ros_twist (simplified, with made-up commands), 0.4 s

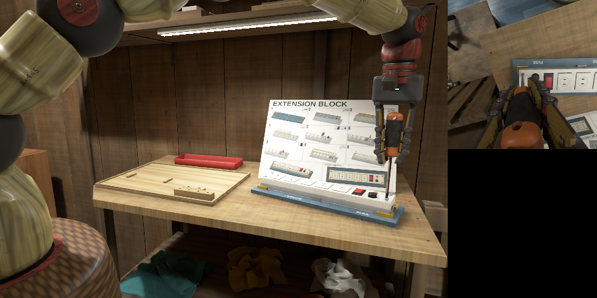R 714 -381 959, 1 0 -100, -5 100 -1, 27. Base. Camera -48 -530 1130, 74 64 -21, 65 -76 -2

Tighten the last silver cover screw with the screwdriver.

twist: {linear: {x: -0.008, y: -0.008, z: -0.001}, angular: {x: 0.01, y: 0.00, z: -2.17}}
gripper: {position: 0.000}
cmd_vel: {linear: {x: 0.000, y: 0.000}, angular: {z: 0.000}}
